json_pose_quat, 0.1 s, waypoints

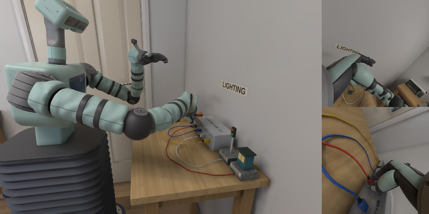R 631 0 897, 44 5 -89, 0 100 5, 3, tips 14 27 105, 14 47 106, 5 38 53. L 430 -39 1226, -19 -97 -14, -98 19 0, 81, tips 13 10 103, 18 -89 104, 3 -89 105. Base. Camera 365 -728 1248, 13 94 -31, 99 -14 -2
{"right": {"position": [0.631, 0.000, 0.897], "rotation": [0.228, 0.006, 0.973, 0.026], "gripper": 0.003, "thumb": [0.014, 0.027, 0.105], "index": [0.014, 0.047, 0.106], "middle": [0.005, 0.038, 0.053]}, "left": {"position": [0.430, -0.039, 1.226], "rotation": [0.506, 0.480, -0.582, 0.419], "gripper": 0.081, "thumb": [0.013, 0.010, 0.103], "index": [0.018, -0.089, 0.104], "middle": [0.003, -0.089, 0.105]}, "base": [0.000, 0.000, 0.000]}

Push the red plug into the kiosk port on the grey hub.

{"right": {"position": [0.634, -0.002, 0.896], "rotation": [0.233, 0.009, 0.972, 0.025], "gripper": 0.000, "thumb": [0.016, 0.056, 0.091], "index": [0.019, 0.019, 0.089], "middle": [0.005, 0.037, 0.054]}, "left": {"position": [0.431, -0.040, 1.225]}}
